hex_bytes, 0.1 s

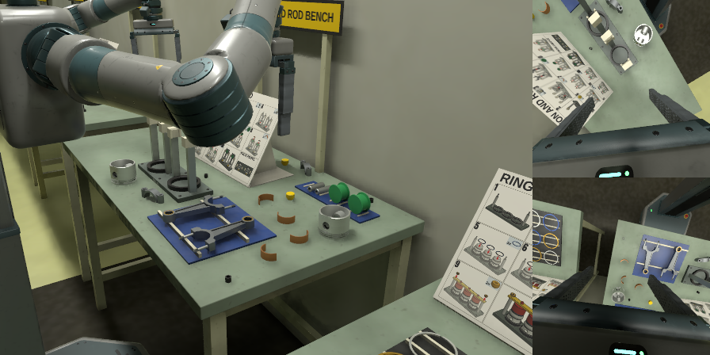R -5 253 918, 0 100 0, -61 0 79, 128. L -369 270 1626, 4 100 -1, -99 4 -10, 128. Base. Camera 604, 0 38 92, 100 -1 0

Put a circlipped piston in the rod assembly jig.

8008008008008008000007F38197FC800800800000800800800
